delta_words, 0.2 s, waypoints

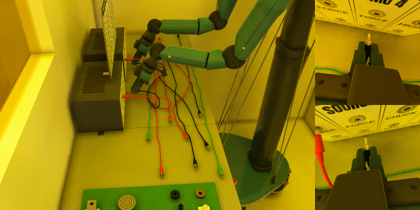R -136 831 1413, -50 87 -2, -5 0 100, 12. L -121 830 1157, -50 87 -3, -6 0 100, 12. Base. Camera 895, -1 62 78, 100 2 0

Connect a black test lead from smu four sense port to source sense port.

R left 3 down 5 away 1 tipaway 0 close 6 L left 3 down 6 near 1 tipaway 0 close 6 B500500500
